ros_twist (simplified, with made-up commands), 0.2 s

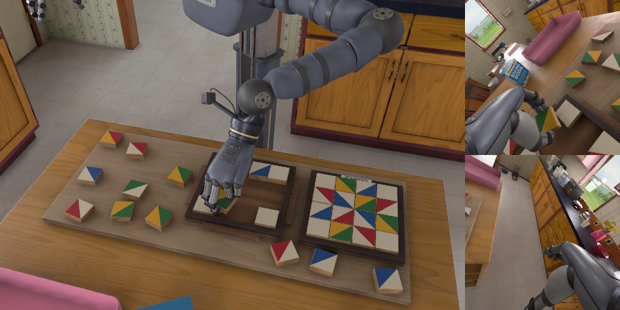R 484 -157 263, 0 0 -100, 100 0 0, 96, tips 15 -12 123, 21 106 124, 4 106 125, -13 107 122, -28 104 102. L 490 508 81, 0 0 -100, -96 -28 0, 40, tips 15 -19 124, 24 -74 125, 6 -74 125, -10 -43 56, -22 -42 51. Base. Camera 873 974 754, -49 -55 -68, -75 67 0

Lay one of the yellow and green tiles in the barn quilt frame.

right_twist: {linear: {x: 0.000, y: 0.000, z: 0.000}, angular: {x: 0.00, y: 0.00, z: 0.00}}
right_gripper: {position: 0.096}
right_thumb: {thumb_x: 0.000, thumb_y: 0.000, thumb_z: 0.000}
right_index: {index_x: 0.000, index_y: 0.000, index_z: 0.000}
right_middle: {middle_x: 0.000, middle_y: 0.000, middle_z: 0.000}
right_ring: {ring_x: 0.000, ring_y: 0.000, ring_z: 0.000}
right_little: {little_x: 0.000, little_y: 0.000, little_z: 0.000}
left_twist: {linear: {x: -0.027, y: 0.003, z: -0.030}, angular: {x: -0.03, y: 0.02, z: 0.73}}
left_gripper: {position: 0.025}
left_thumb: {thumb_x: 0.000, thumb_y: 0.000, thumb_z: 0.000}
left_index: {index_x: 0.000, index_y: 0.000, index_z: 0.000}
left_middle: {middle_x: 0.000, middle_y: 0.000, middle_z: 0.000}
left_ring: {ring_x: 0.000, ring_y: 0.000, ring_z: 0.000}
left_little: {little_x: 0.000, little_y: 0.000, little_z: 0.000}
cmd_vel: {linear: {x: 0.000, y: 0.000}, angular: {z: 0.00}}
